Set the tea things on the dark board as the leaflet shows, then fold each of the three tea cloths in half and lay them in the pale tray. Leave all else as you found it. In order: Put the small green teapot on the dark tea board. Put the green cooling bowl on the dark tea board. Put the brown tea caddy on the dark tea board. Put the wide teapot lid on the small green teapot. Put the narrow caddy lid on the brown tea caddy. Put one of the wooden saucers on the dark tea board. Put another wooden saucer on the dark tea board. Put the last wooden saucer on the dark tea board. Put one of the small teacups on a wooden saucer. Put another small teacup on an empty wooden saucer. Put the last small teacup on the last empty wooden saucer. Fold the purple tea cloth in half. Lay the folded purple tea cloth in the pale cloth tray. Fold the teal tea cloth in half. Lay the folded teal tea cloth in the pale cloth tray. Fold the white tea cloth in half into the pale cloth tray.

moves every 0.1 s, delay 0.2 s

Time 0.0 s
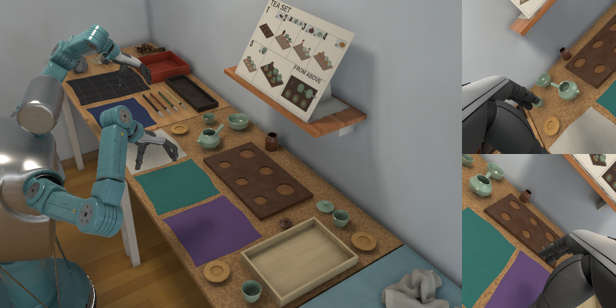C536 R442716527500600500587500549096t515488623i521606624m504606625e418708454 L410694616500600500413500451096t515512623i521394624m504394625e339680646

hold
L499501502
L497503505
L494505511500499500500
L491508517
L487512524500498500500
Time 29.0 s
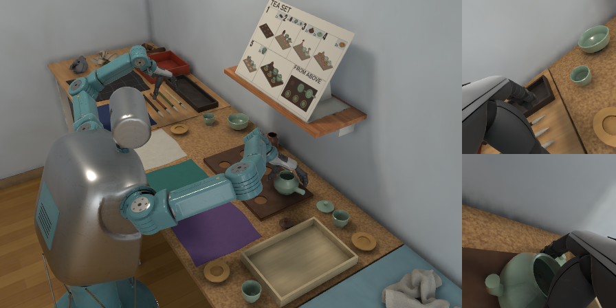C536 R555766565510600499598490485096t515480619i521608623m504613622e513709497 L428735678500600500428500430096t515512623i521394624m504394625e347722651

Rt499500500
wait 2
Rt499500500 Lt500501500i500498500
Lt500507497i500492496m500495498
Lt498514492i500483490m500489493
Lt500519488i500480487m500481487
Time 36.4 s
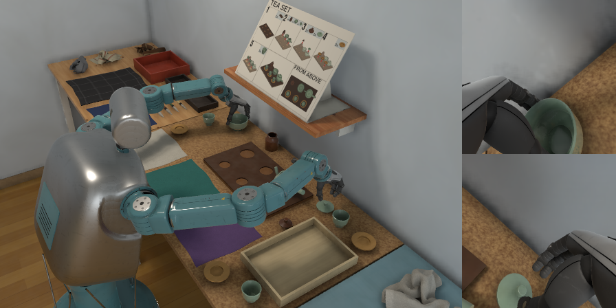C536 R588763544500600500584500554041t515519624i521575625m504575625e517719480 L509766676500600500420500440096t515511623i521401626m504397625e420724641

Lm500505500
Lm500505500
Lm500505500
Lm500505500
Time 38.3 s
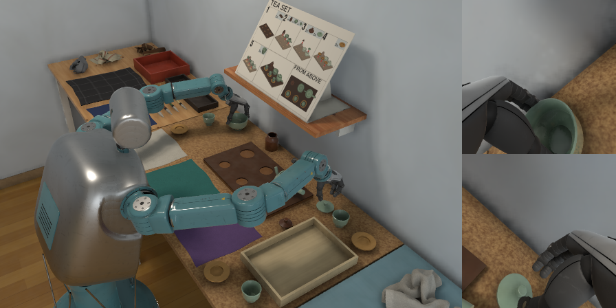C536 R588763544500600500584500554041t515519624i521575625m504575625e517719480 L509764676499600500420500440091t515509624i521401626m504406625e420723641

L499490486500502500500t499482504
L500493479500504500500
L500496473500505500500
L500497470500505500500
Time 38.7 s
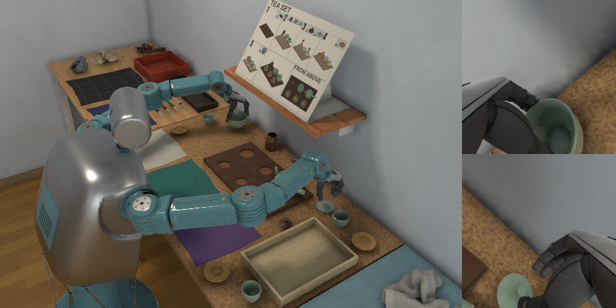C536 R588763544500600500584500554041t515519624i521575625m504575625e517719480 L508759671500600500419500441091t515510624i521402626m504406625e418721642

L500497469499505500500
L500497469499505500500e496494501
L501497469500505500500
L502497469500505500500
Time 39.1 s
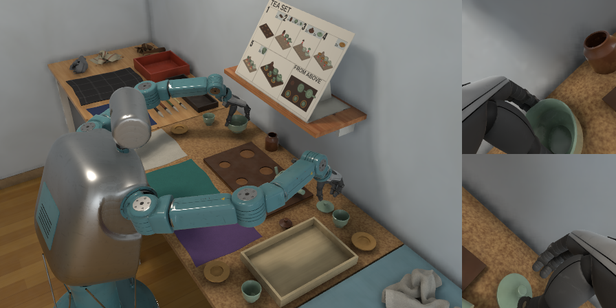C536 R588763544500600500584500554041t515519624i521575625m504575625e517719480 L508758660500600500416500446091t515509624i521401626m504406625e415720644

L504499470500505500500
L506498471500504500500
L507498471499504500500
L508498471499504500500
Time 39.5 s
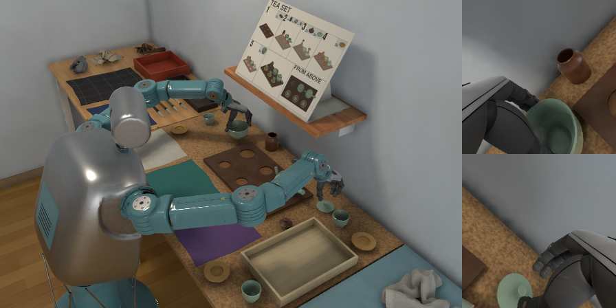C536 R588763544500600500584500554041t515519624i521575625m504575625e516719480 L510757646500600501412500453091t515509624i521401626m504406625e415718643

L510500472500504501500
L512499472500504500500e514497489
L514499472500504500500t500483503e515496487
L515499473500504500500e516497485
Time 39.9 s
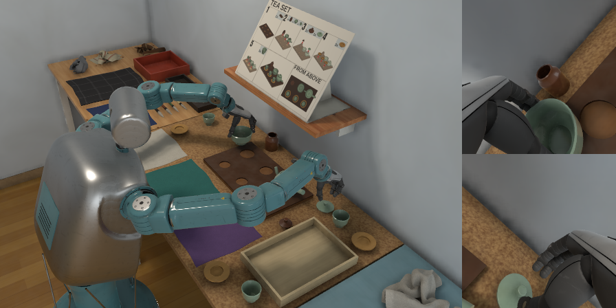C536 R588763544500600500584500554041t515519624i521575625m504575625e516719480 L513757634499600500409500458091t515509624i521401626m504406625e420718640

L516500473500503500500e518498483
L516500474500503500500
L516501474500503500500
L516500473500503499500
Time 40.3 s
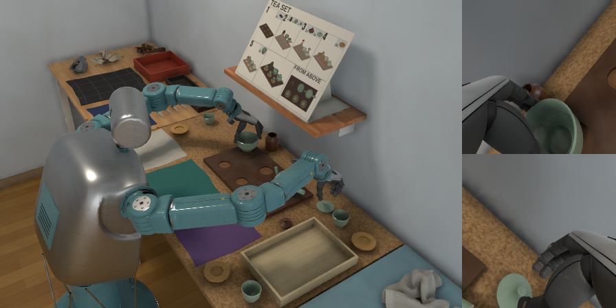C536 R588763544500600500584500554041t515519624i521575625m504575625e516719480 L520757622500600500407500463090t515509624i521402626m504406625e426717634

L516500473500503499500
L516500474500504500500
L515499474500504500500
L514499475500503500500
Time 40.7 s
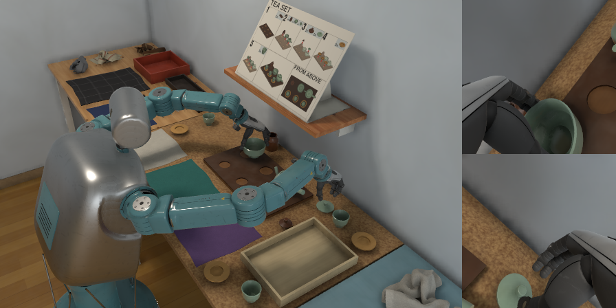C536 R588763544500600500584500554041t515519624i521575625m504575625e516719480 L527757611500600500406500467090t515509624i521402626m504406625e433717626

L514499477500502499500
L513500480500502499500
L511500482500502500500e509497480
L509501484500502500500
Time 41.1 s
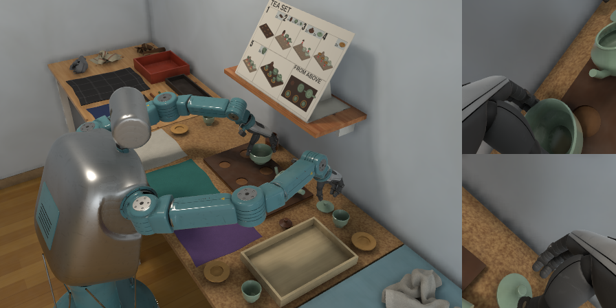C536 R588763544500600500584500554041t515519624i521575625m504575625e516719480 L532757602500600500404500471090t515509624i521402626m504406625e439718617

L508501486t501484503i500508502m500508500
L506502489
L505502491
L504502493
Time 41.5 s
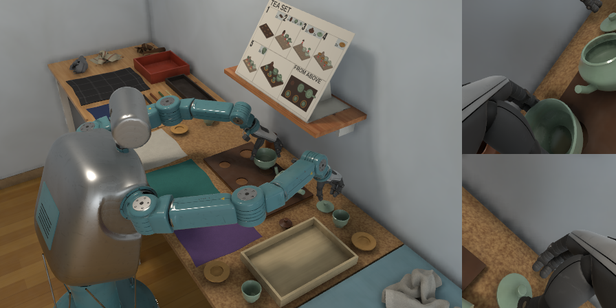C536 R588763544500600500584500554041t515519624i521575625m504575625e516719480 L537758595500600500404500473090t515509624i521402627m504406625e443718610

L503501495
L502500497
hold
L500500500
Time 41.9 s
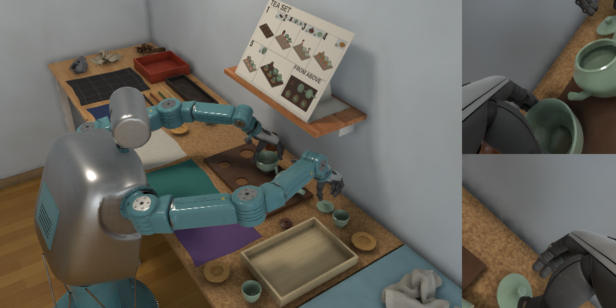C536 R588763544500600500584500554041t515519624i521575625m504575625e516719480 L538759592500600500404500473090t515509624i521402627m504406625e445719606

Lt499485503
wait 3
L500501500
L500502500
L499504501
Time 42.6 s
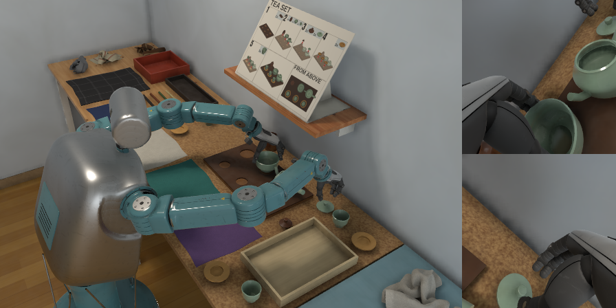C536 R588763544500600500584500554041t515519624i521575625m504575625e516719480 L538759592500600500404500473090t515509624i521402627m504406625e445719605

L499505501
L500505501
L500505500
L500504499
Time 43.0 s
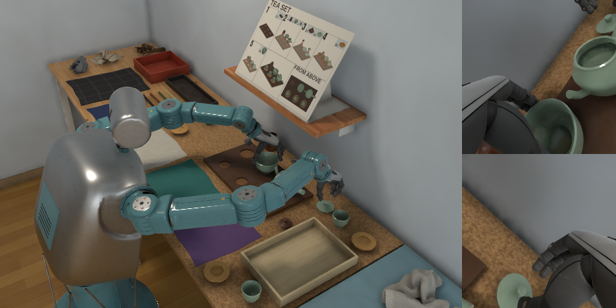C536 R588763544500600500584500554041t515519624i521575625m504575625e516719480 L538760593500600500404500473090t515509624i521402627m504406625e445720606

L500504500
L500503500
L500502500
hold
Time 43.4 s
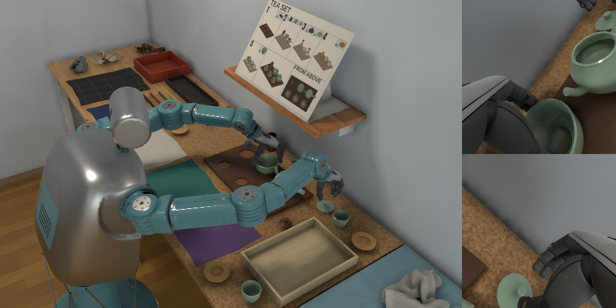C536 R588763544500600500584500554041t515519624i521575625m504575625e516719480 L538762592500600500404500473090t515509624i521402627m504406625e445721607

L500500500
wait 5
Lt500489502i500505501m500505500
Lt500497501i500501500m500501500
Lt500501500i500499500m500499500
Lt500501500i500498500m500499500
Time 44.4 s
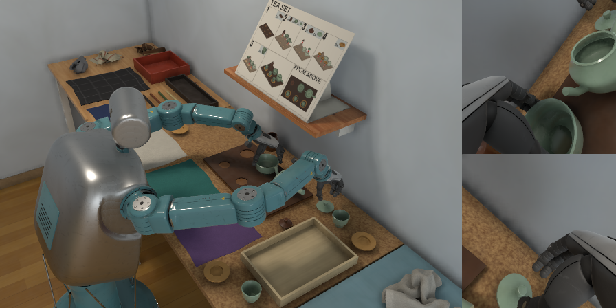C536 R588763544500600500584500554041t515519624i521575625m504575625e516719480 L538763592500600500404500473090t515510624i521402627m504406625e445721607

Lt500501499i500498499m500498500
Lt500502499i500498499m500498500
Lt500505497i500489495m500492500
Lt500509495i500482492m500484497
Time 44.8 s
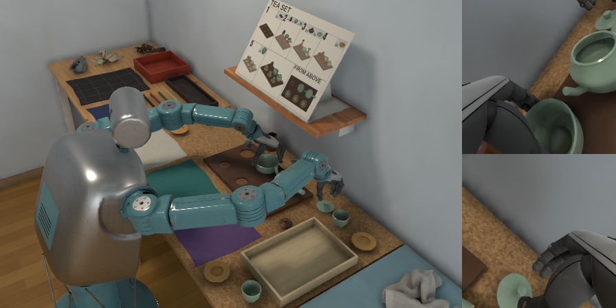C536 R588763544500600500584500554041t515519624i521575625m504575625e516719480 L538763592500600500404500473094t515512623i521401626m504404625e445721607

Lt500507496i500481491
Lt500502499i501489494
Li501497498
Li501500500
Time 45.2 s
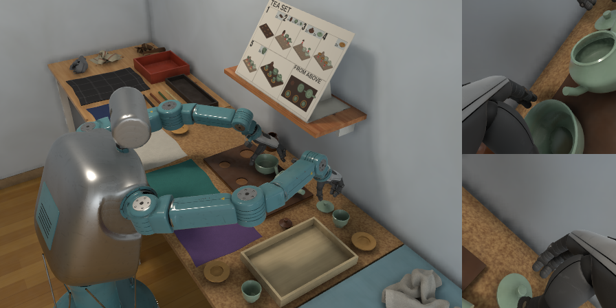C536 R588763544500600500584500554041t515519624i521575625m504575625e516719480 L538763592500600500404500473096t515520619i521387621m504389623e445721607

hold
hold
L500497500i500498499
L500494500
L500488500
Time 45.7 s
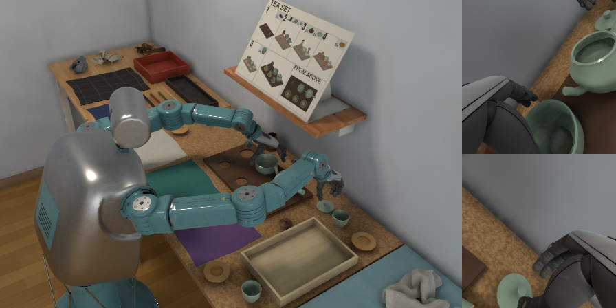C536 R588763544500600500584500554041t515519624i521575625m504575625e516719480 L538763592500600500404500473096t515518620i521389622m504388622e445721607

L500484501501501500500t500498501m500501501
L500485505503503500500
L500490510506505500500t500498501i500502500m500503501
L501495515508507499500t500498501i500504501m500502500
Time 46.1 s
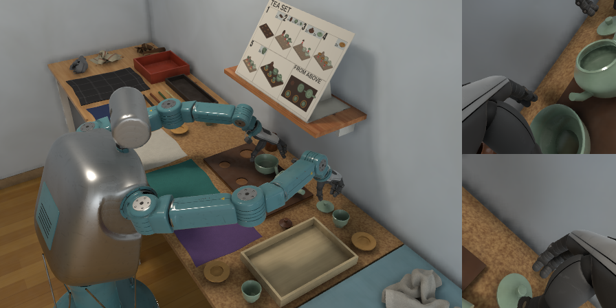C536 R588763544500600500584500554041t515519624i521575625m504575625e516719480 L538757593500600501403500474096t515518620i521390622m504388623e445719606

L501499517510509498500t500494502i500507503m500503501
L501502518510509499500t500497502i500499500m500503502
L501502518510509499500t500497501i500502501m500501501
L502502518510509499500t500501500i500499500m500501501
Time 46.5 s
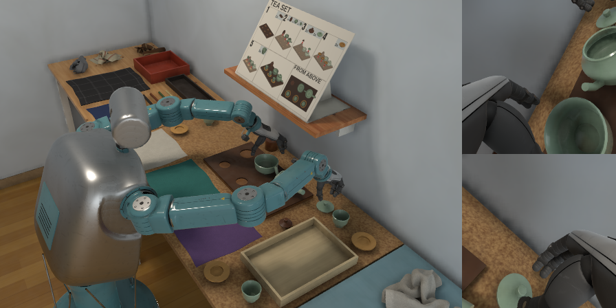C536 R588763544500600500584500554041t515519624i521575625m504575625e516719480 L539755599503599513401505485096t515513622i521397625m504391624e444717608

L501502518511510498500t500496501i500501500m500505500
L501502518511509498500i500502500m500502500
L501502518511509499500t500500501i500501500m500501500
L501502518510509499500t500497501m500503500
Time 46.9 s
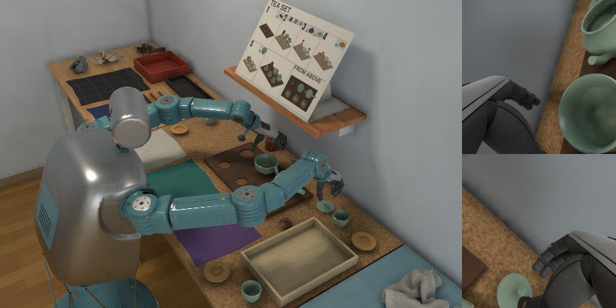C536 R588763544500600500584500554041t515519624i521575625m504575625e516719480 L539756607506596526400507498096t515513623i521398625m504394625e442718612

L501502518510509499500t500495501m500504501
L501503519510509499500i500498498m500505500
L501503518511510499500t500496501i500497499m500502500
L500502517510509499500t500499500i500495498m500502500e495499510
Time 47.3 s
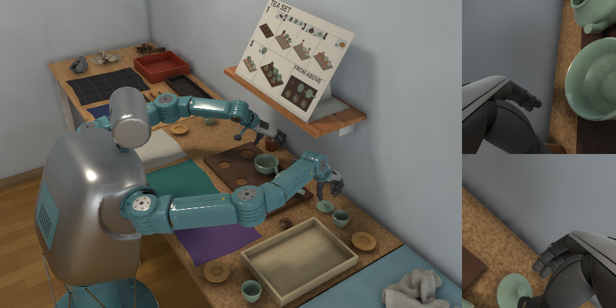C536 R588763544500600500584500554041t515519624i521575625m504575625e516719480 L540757615512591539401508512094t515509624i521403627m504397625e440719616

L500501516509508498500t500498500i500497498m500504500e495497510
L501501514508507498500i500497498e495500509
L501502513507506499500t500498499m500503500
L501502510505505500500
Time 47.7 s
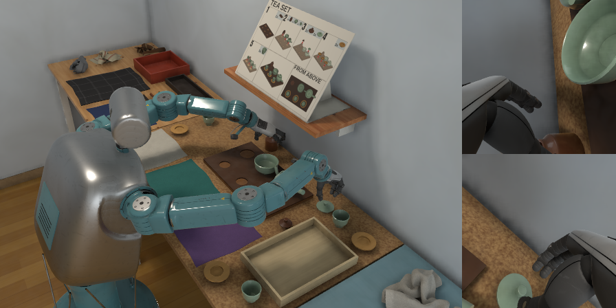C536 R588763544500600500584500554041t515519624i521575625m504575625e516719480 L540757623521584551404507528086t515504625i521404627m504402625e438719621

L500501508504504500500
L500500505503503499500t500498500i501492498m500501500
L500501503t500492501i500496499m500503500
L500500501501500500500t500500501i500497498m500501500
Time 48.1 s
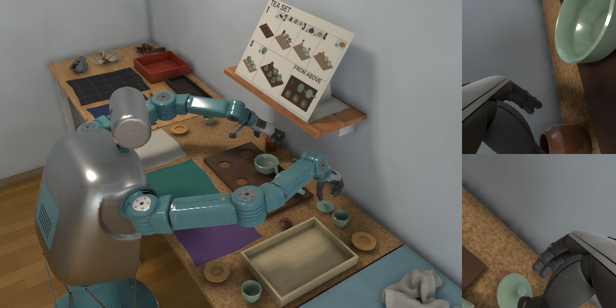C536 R588763544500600500584500554041t515519624i521575625m504575625e517719480 L541758627525579555406505535083t515502624i521405627m504404625e436720623

L500500500t500502500
Li500502499m500499500
Lt500499500i500500501m500500501
Lt500501500i500503500m500499500
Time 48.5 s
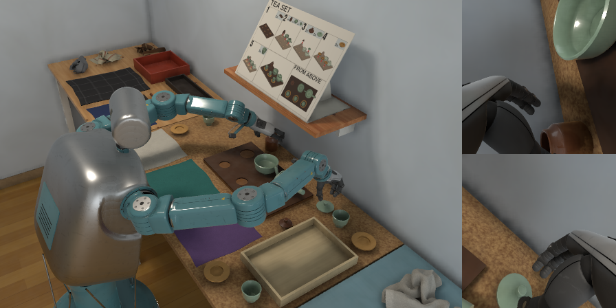C536 R588763544500600500584500554041t515519624i521575625m504575625e517719480 L541758628525579556407505535083t515501625i521401625m504405625e436720624

L500501500
L501502501i500501499
L502505504t500499500i501500500m500501500
L503508506t500497500i500501500
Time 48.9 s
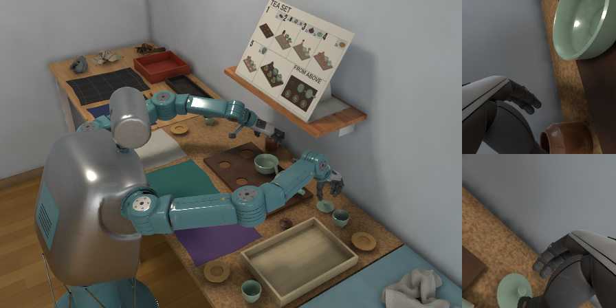C536 R588763544500600500584500554041t515519624i521575625m504575625e517719480 L541758628525579556407505535083t515502625i521405626m504404625e436720624

L503510507t500493501i500505501m500503500
L504511508t500499500i500501500m500501500
L505513509t500502500
L505513509t500503499m500499500
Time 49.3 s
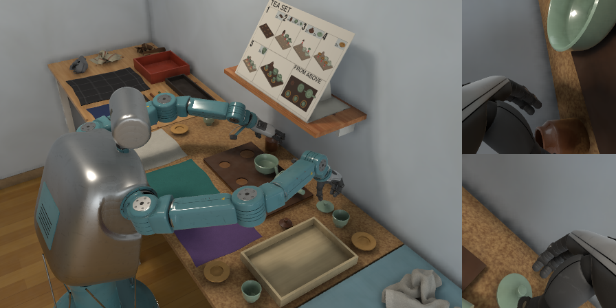C536 R588763544500600500584500554041t515519624i521575625m504575625e517719480 L542761631525579556407505535077t515498625i521407626m504406625e437722623

L504511508t501500500m500501500
L503509507t500494500i500503500m500502500
L503508505t500501500i500501500m499500500
L502507504t500502500m500499500
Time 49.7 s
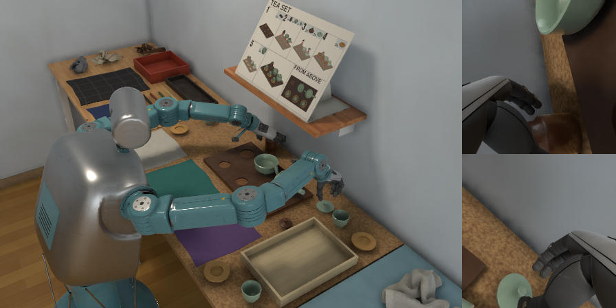C536 R588763544500600500584500554041t515519624i521575625m504575625e517719480 L544766634525579556407505535079t515500625i521406626m504406625e438726622

L502505503i500499500
L501502502
L501501501
hold
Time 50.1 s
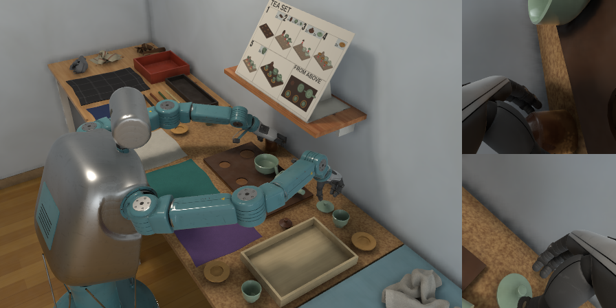C536 R588763544500600500584500554041t515519624i521575625m504575625e517719480 L545769636525579556407505535079t515500625i521407626m504406625e439728620

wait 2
Lt500497500i500504500m500505500
hold
Lt500497500i500504500m500505500
Lt500497500i500504500m500505500
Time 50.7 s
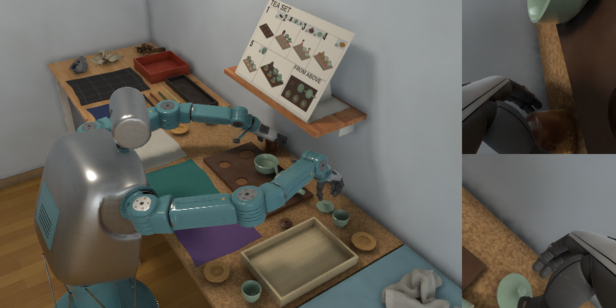C536 R588763544500600500584500554041t515519624i521575625m504575625e517719480 L545769636525579556406505535078t515500625i521407626m504407625e439729620

Lt500497500i500504500m500505500
Li500504500m500505500
Lt500497500i500504500m500505500
Lt500497500i500504500m500505500
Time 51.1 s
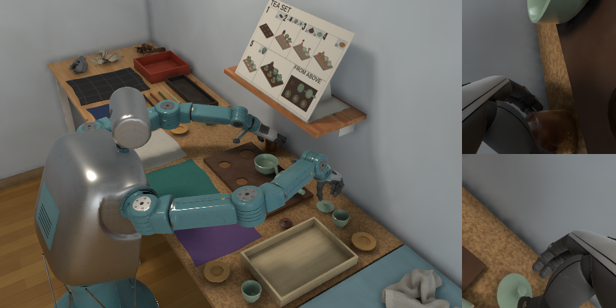C536 R588763544500600500584500554041t515519624i521575625m504575625e517719480 L545769636525579556407505535068t515496625i521413626m504414625e439729620

Li500504500m500505500
Lt500497500i500505500m500505500
Lt500497500i500505500m500505500
Lt500497500i500505500m500505500
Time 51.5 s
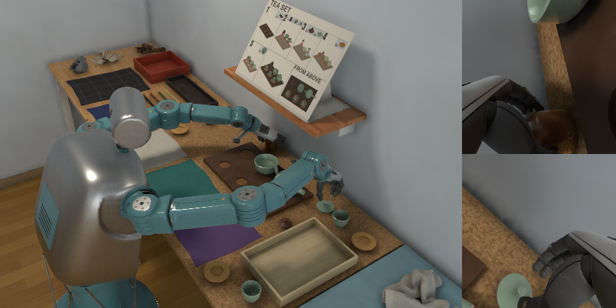C536 R588763544500600500584500554041t515519624i521575625m504575625e517719480 L545769636525579556407505535059t515493625i521418626m504420625e439729620

Lt500501500i500505500m499500500
Li500506500m500499500
Lt500498500i500502500m500502500
Lt500490499i500504499m500504499
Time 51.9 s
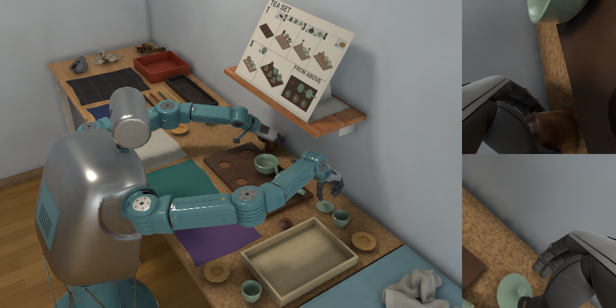C536 R588763544500600500584500554041t515519624i521575625m504575625e517719480 L545769636525579556407505535054t515493625i521424626m504423626e439729620

Lt501483499i500507499m500506499
Lt501483498i500509498
Lt501482498i500511498m500508498
Li500512498
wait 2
L500499500
L500496500
L499492500
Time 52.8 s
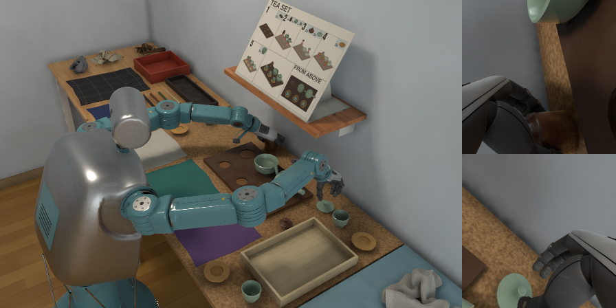C536 R588763544500600500584500554041t515519624i521575625m504575625e517719480 L545769636525579556406505535051t516490624i522425625m504425625e439729620

L499488499
L498486499
L496485497
L491488495500499500500
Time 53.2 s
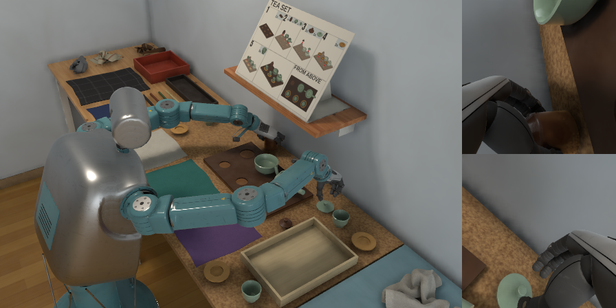C536 R588763544500600500584500554041t515519624i521575625m504575625e517719480 L545767636525579556407505535051t516491624i522425625m504425625e439727620

L486492491500498500500e489487514
L482497488500498500500
L480499487500498500500
L479501487500498500500
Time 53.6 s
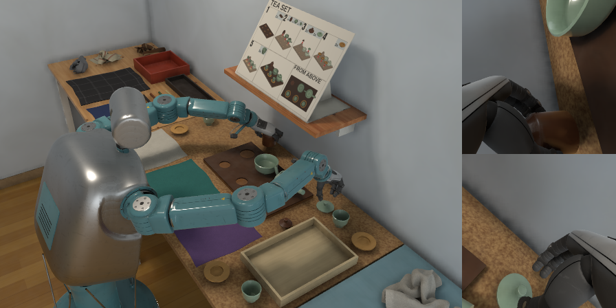C536 R588763544500600500584500554041t515519624i521575625m504575625e516719480 L541762634525579557406505534051t516491624i522425625m504425625e436723624

L480501487499497500500
L480501487
L480501487500498501500
L481500487500498501500e493493506
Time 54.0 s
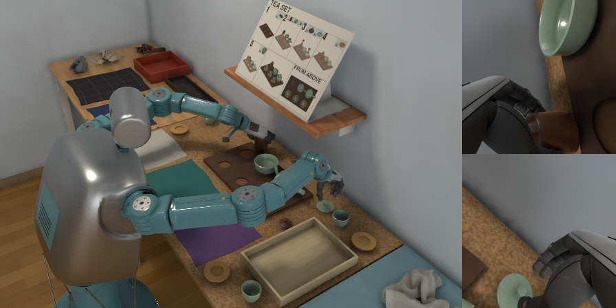C536 R588763544500600500584500554041t515519624i521575625m504575625e516719480 L534761629524578558405506532051t516491624i522425625m504425625e430720631

L483500488500497500500e495493504
L485500490e495495504
L487501492500498501500
L489500493
